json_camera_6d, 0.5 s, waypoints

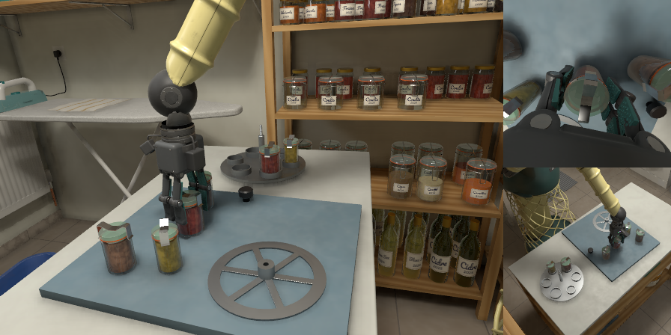R -130 81 729, 5 93 37, 58 -33 74, 56. Base. Camera 410, -6 -93 -37
{"arm": {"position": [-0.130, 0.081, 0.729], "rotation": [-0.812, -0.179, 0.556, 0.582, -0.327, 0.744], "gripper": 0.056}, "base": [0.000, 0.000, 0.000]}

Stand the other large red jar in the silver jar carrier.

{"arm": {"position": [-0.130, -0.035, 0.704], "rotation": [-0.773, -0.201, 0.602, 0.633, -0.318, 0.706], "gripper": 0.047}, "base": [0.000, 0.000, 0.000]}
